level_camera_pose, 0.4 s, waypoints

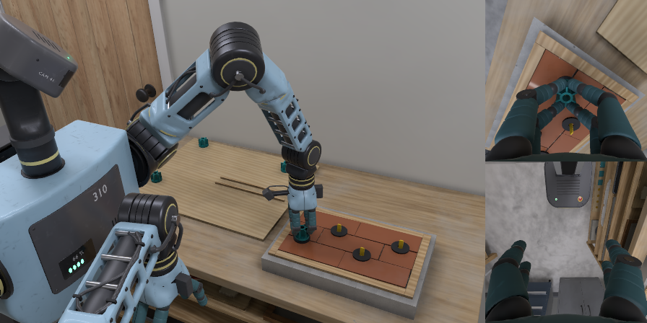R -161 621 525, 0 100 0, 48 0 88, 112, tips 19 -66 131, 19 66 131, -19 66 131, -19 -66 131. L 93 749 905, 0 100 1, -5 -1 100, 0, tips 19 9 129, 19 -6 130, -19 -9 129, -19 7 130. Base. Camera 832, -4 52 86, 100 7 0
R460655381500600500548500588112t500500500i500500500m500500500r500500500 L523687476500600501495499600000t500500500i500500500m500500500r500500500 B500500500

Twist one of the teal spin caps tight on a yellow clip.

L523687476500600501505499600021t500509501i500485501m500490501r500514500
